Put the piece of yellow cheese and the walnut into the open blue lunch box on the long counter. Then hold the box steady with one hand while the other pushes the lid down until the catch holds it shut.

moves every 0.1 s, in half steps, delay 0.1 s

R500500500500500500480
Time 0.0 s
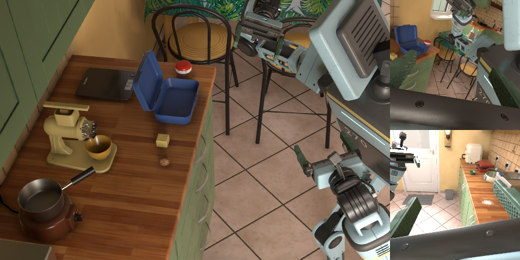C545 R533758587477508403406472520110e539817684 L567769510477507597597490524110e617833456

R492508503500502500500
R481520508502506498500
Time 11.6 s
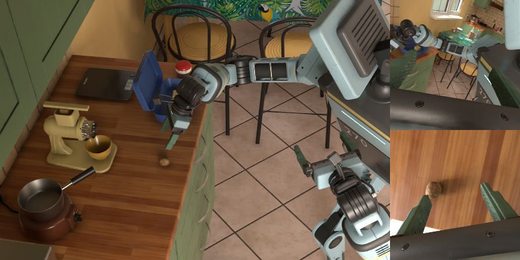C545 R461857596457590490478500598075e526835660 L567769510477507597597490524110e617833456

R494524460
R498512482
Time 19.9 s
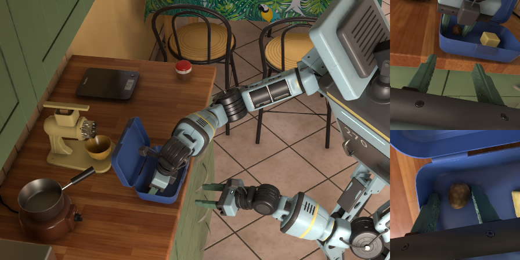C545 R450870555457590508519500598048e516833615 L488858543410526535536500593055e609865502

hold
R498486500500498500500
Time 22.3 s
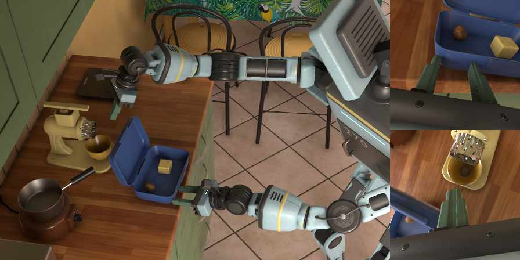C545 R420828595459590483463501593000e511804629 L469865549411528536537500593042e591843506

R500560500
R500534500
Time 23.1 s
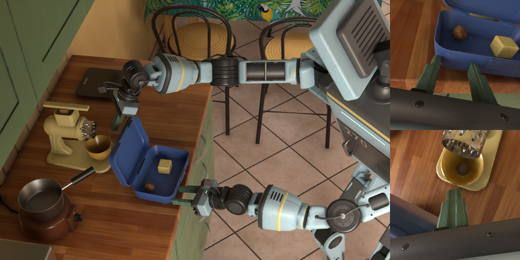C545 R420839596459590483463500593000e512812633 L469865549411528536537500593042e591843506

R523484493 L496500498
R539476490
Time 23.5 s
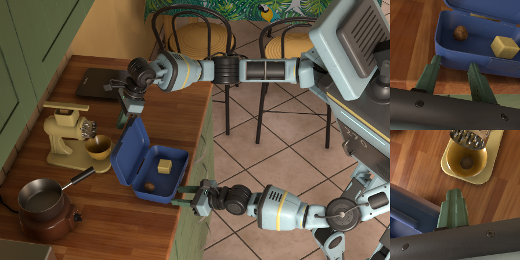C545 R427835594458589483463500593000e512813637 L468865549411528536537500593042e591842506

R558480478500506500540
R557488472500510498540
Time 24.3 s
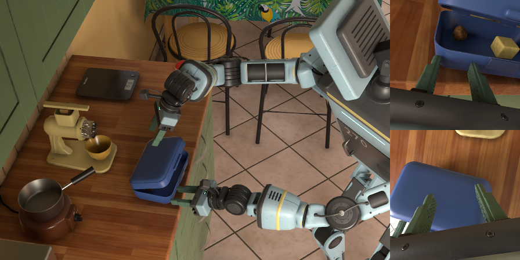C545 R456836579456589493484500599060e515820643 L468865549411528536537500593042e590841506

R555566466500520500500
R542560475
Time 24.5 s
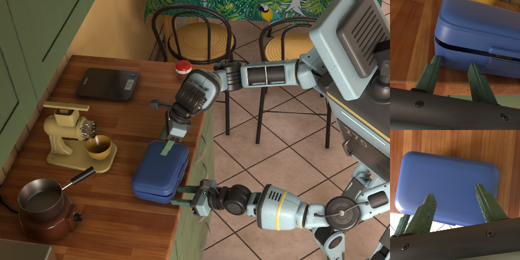C545 R462842575455589497492500600060e515824642 L468865549411528536537500593042e590841506

R531546487 L498500500500500500497
R518532496
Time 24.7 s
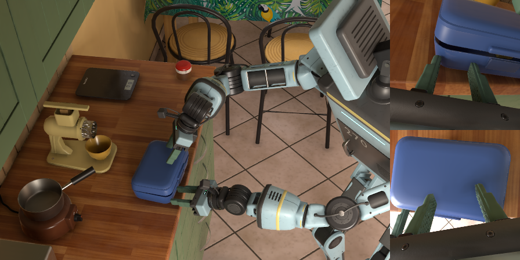C545 R466848573455589498495500600060e516828641 L468865549411528536537500593041e590841506

R506522499 L498498502
R502516500
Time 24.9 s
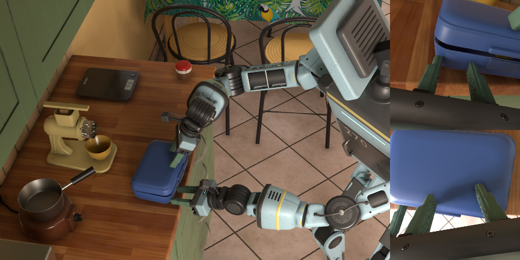C545 R468851573455589497495500600060e517830642 L468865549411528536537500593039e590841507

R500520500
R500524500 L498502500
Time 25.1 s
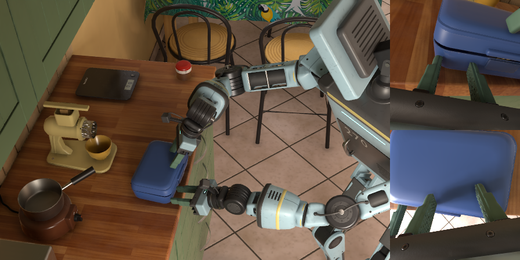C545 R468852573454589497495500600060e517830643 L468865549411528536537500593039e590840507

R500524500 L496502500e496492498
Le496492496
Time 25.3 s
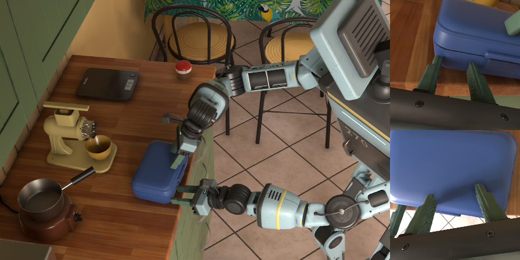C545 R468852573454589498495500600060e517830643 L468865549411528536537500593039e590840507

hold
hold
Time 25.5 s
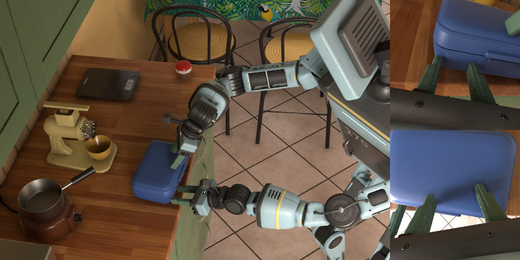C545 R468852573453588498495500600060e517830643 L468865549411528536537500593039e589839507

R501520506 L508498497500500500540
R502516516 L519492492500500500540
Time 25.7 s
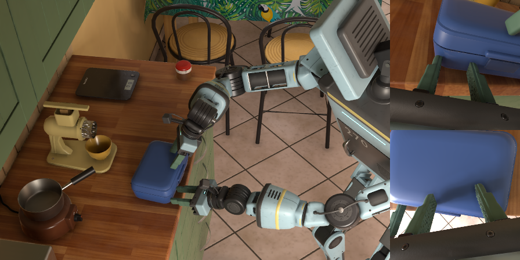C545 R468852573453588498495500600060e517831643 L468865549411528536537500593040e589839507

R504516538 L538482482500500500540
R504514558500500496500 L556472476500500500529
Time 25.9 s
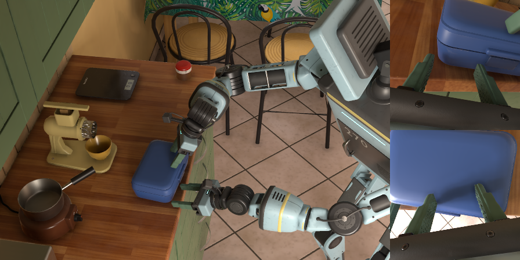C545 R469852574454589498495500600059e517830644 L471864548411528536537500593069e592843504

R506514576500498496500 L563470471
R507514586 L561470473
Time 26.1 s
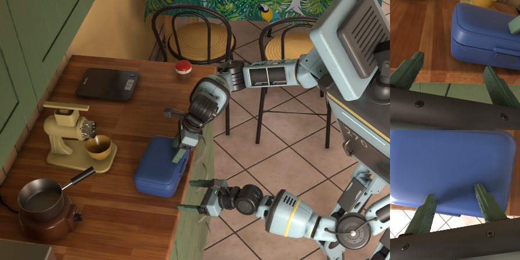C545 R470852581454589497494500600059e519830649 L478861545411528536537500593091e597849498

R508514590500498498500 L548478481500500500500
R508514590 L529488491
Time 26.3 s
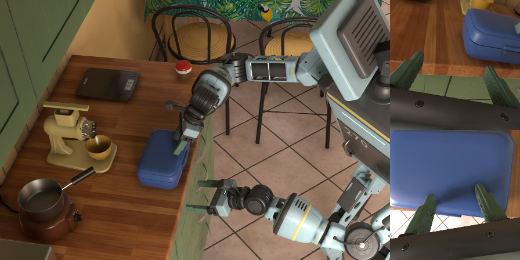C545 R471852590454589497493500600059e522828658 L485857542411528536537500593091e602854492

R506514590500498496500 L512496497
R506514592500498496500 L502498500
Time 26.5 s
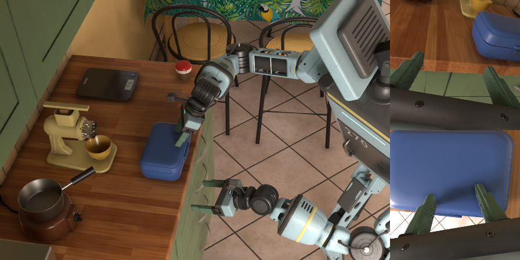C545 R471852599454589497493500600059e526825667 L487856541411528536537500593091e604855489

R508512592500498498500
R508512590500498498500
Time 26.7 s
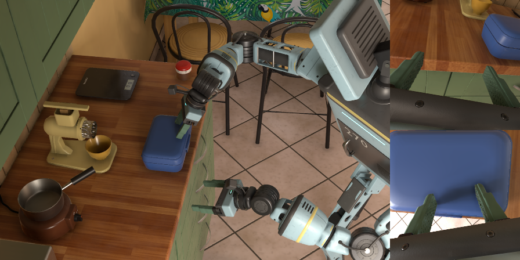C545 R472852608454589496492500600059e532819676 L488856541411528536537500593091e605856489

R508512590500498496500
R508510590500498496500
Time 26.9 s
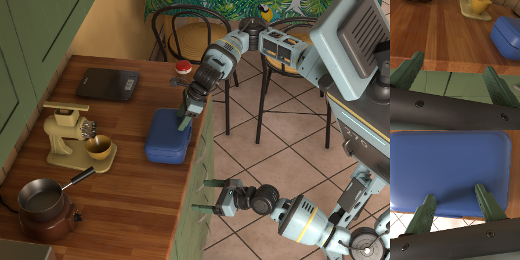C545 R473853618454589496491500600059e538811684 L488856541411528536537500593091e605856489

R508510590500498498500
R508510592500498498500
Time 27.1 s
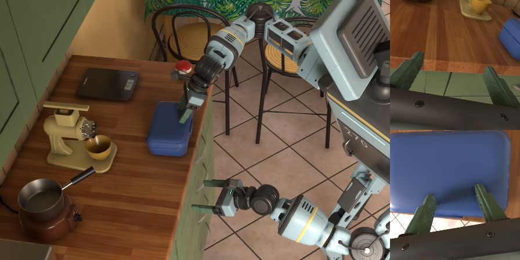C545 R474853627455589496490500599059e545800689 L487856541411528536537500593091e605856489

R510510591500498498500
R508508592500498498500
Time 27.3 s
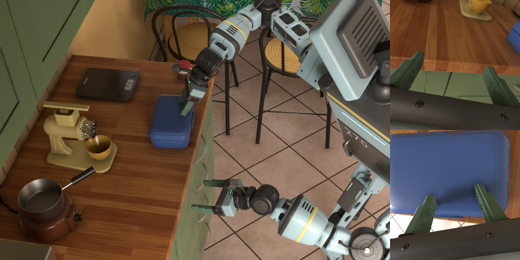C545 R475853636455589495488500599059e552790692 L487856541411528536537500593091e605855489

R508508592500498498500
R508508590500498500500e550468513
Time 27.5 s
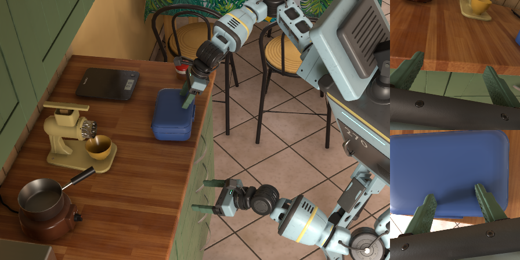C545 R476853645455589494487500599059e558783694 L487856541411528536537500593091e605855489

R507508580
R505508568
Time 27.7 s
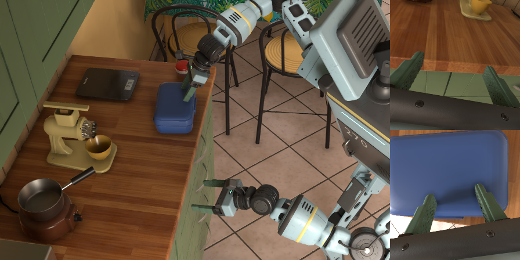C545 R477853654455589494486500599059e563779695 L487856541411528536537500593091e605855489

R503508550500500498500
R504508532
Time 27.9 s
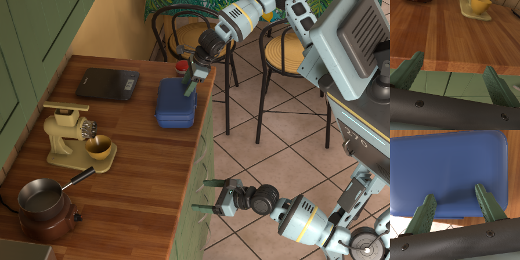C545 R478853660455589494486500599059e567777696 L487856541411528536537500593091e605855489

R500508516
hold
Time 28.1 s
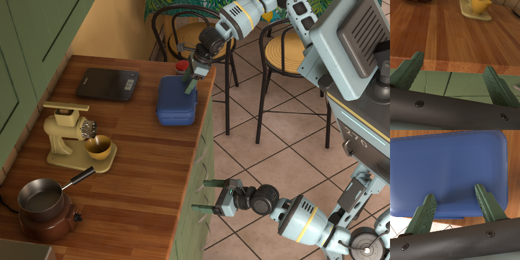C545 R478853662455589494486500599059e568777696 L487856541411528536537500593091e605855489

hold
hold
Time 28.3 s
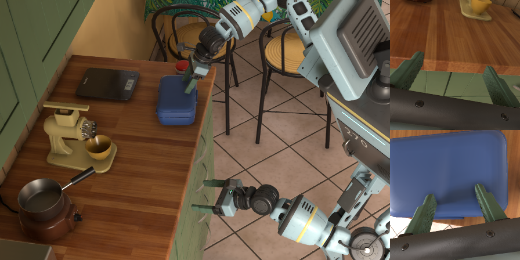C545 R478853663455589494486500599059e569777696 L487856541411528536537500593091e605855489

R500508504
L498502502
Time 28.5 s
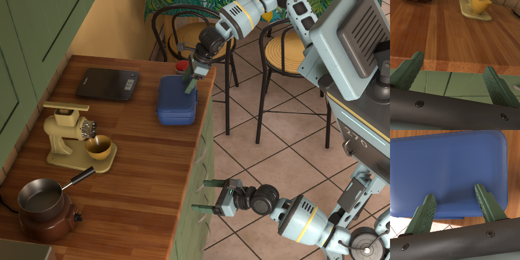C545 R478853663455589494486500599059e569776696 L487856541411528536537500593091e605855489

L496502502
hold
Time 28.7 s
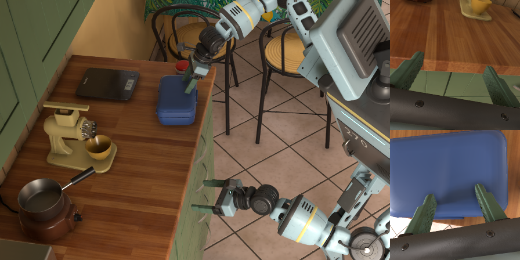C545 R478853663455589494486500599059e569776696 L487856541411528536537500593091e605855489

hold
hold
R500490502
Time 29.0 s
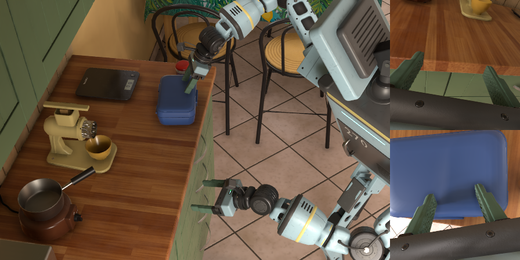C545 R478853663455589494486500599059e569776696 L487856542411528536537500593091e604855489

R500470504500500498531
R504434502
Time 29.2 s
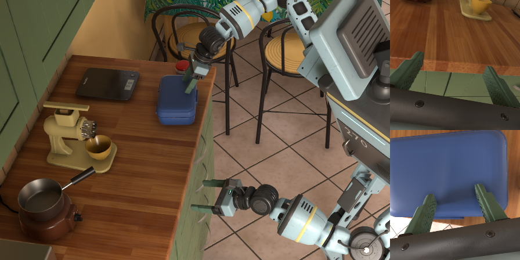C545 R478853663456590494486500599060e569776696 L487856542411528536537500593091e604855489

R514406500
R520394502
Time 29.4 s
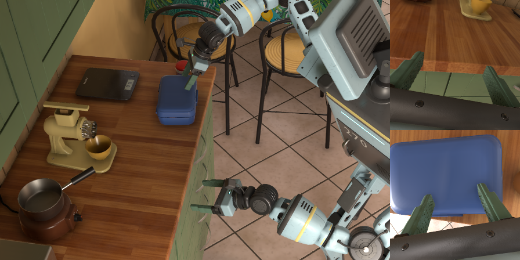C545 R478846663456590494486500599073e571774696 L487856542411528536537500593091e604855489

R520400502
R516424502
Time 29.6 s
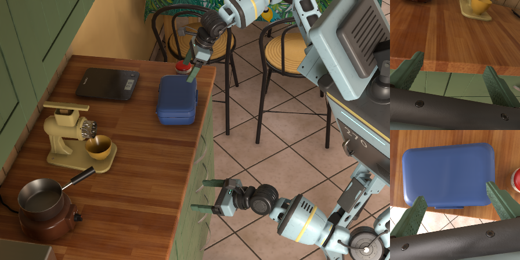C545 R481835663456589494486500599090e575771696 L487856542411528536537500593091e604855489

R510452501e514498502
R504478502e506504503
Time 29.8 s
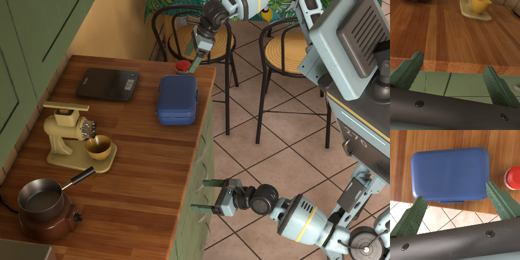C545 R482826664456590494486500599090e579769696 L487856542411528536537500593091e604855489

R500494500
hold
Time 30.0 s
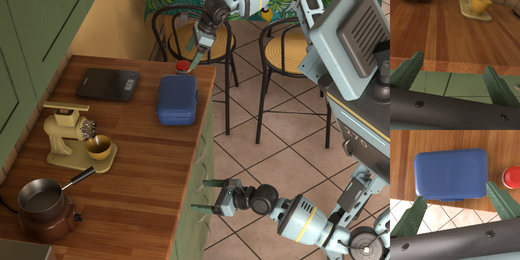C545 R483823664456589494486500599090e579769696 L487856542411528536537500593091e604855489

hold
hold
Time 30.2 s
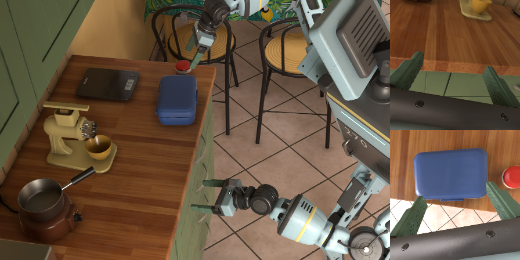C545 R483823664456590494486500599090e579769696 L487856542411528536537500593091e604855489

hold
hold
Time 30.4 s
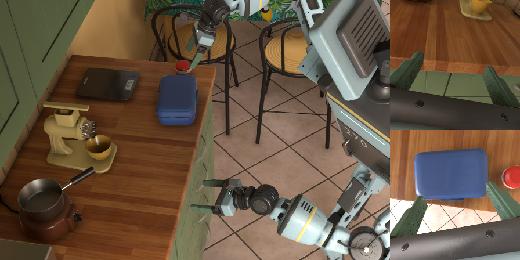C545 R483823664456590494486500599090e579769696 L487856542411528536537500593091e604855489

hold
hold
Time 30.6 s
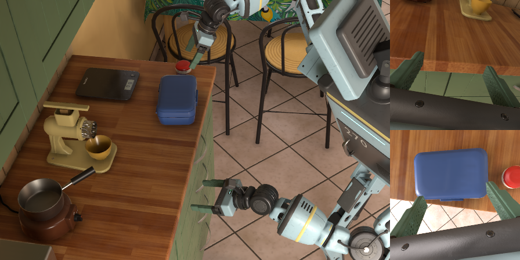C545 R483823664456590494486500599090e579769696 L487856542411528536537500593091e604855489

hold
hold
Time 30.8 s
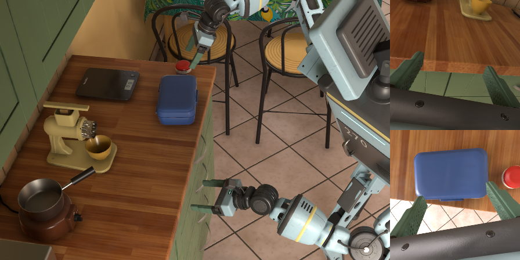C545 R483823664456590494486500599090e579769696 L487856542411528536537500593091e604855489

done
